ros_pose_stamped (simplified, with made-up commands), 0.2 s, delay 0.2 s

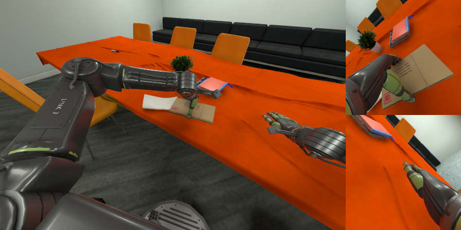R 515 -307 805, 25 -2 -97, 96 -8 25, 30, tips 55 104 74, 27 143 97, 4 153 102, -18 145 97, -40 122 85. L 550 49 838, 2 0 -100, -100 10 -2, 96, tips 16 17 121, 21 -113 121, 4 -112 124, -12 -112 120, -27 -99 105. Camera 101 22 1228, 68 20 -70, 28 -96 0
right_pose: {position: {x: 0.5147, y: -0.3071, z: 0.8048}, orientation: {x: 0.729, y: 0.673, z: 0.087, w: 0.092}}
right_gripper: {position: 0.0298}
right_thumb: {thumb_x: 0.0554, thumb_y: 0.1036, thumb_z: 0.0741}
right_index: {index_x: 0.0268, index_y: 0.1433, index_z: 0.0971}
right_middle: {middle_x: 0.0042, middle_y: 0.1534, middle_z: 0.1018}
right_ring: {ring_x: -0.0180, ring_y: 0.1451, ring_z: 0.0973}
right_little: {little_x: -0.0402, little_y: 0.1225, little_z: 0.0853}
left_pose: {position: {x: 0.5498, y: 0.0494, z: 0.8385}, orientation: {x: -0.672, y: 0.740, z: -0.006, w: 0.008}}
left_gripper: {position: 0.0960}
left_thumb: {thumb_x: 0.0156, thumb_y: 0.0168, thumb_z: 0.1210}
left_index: {index_x: 0.0213, index_y: -0.1131, index_z: 0.1211}
left_middle: {middle_x: 0.0042, middle_y: -0.1115, middle_z: 0.1239}
left_ring: {ring_x: -0.0123, ring_y: -0.1116, ring_z: 0.1199}
left_little: {little_x: -0.0275, little_y: -0.0992, little_z: 0.1049}

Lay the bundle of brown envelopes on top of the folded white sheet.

right_pose: {position: {x: 0.5144, y: -0.3077, z: 0.8053}, orientation: {x: 0.729, y: 0.673, z: 0.088, w: 0.092}}
right_gripper: {position: 0.0297}
right_thumb: {thumb_x: 0.0556, thumb_y: 0.1037, thumb_z: 0.0739}
right_index: {index_x: 0.0268, index_y: 0.1428, index_z: 0.0976}
right_middle: {middle_x: 0.0048, middle_y: 0.1533, middle_z: 0.1016}
right_ring: {ring_x: -0.0181, ring_y: 0.1451, ring_z: 0.0974}
right_little: {little_x: -0.0405, little_y: 0.1225, little_z: 0.0852}
left_pose: {position: {x: 0.5849, y: 0.1507, z: 0.8424}, orientation: {x: -0.727, y: 0.686, z: -0.001, w: 0.010}}
left_thumb: {thumb_x: 0.0125, thumb_y: -0.0086, thumb_z: 0.1246}
left_index: {index_x: 0.0203, index_y: -0.0859, index_z: 0.1292}
left_middle: {middle_x: 0.0043, middle_y: -0.0990, middle_z: 0.1259}
left_ring: {ring_x: -0.0113, ring_y: -0.1004, ring_z: 0.1228}
left_little: {little_x: -0.0275, little_y: -0.0991, little_z: 0.1050}
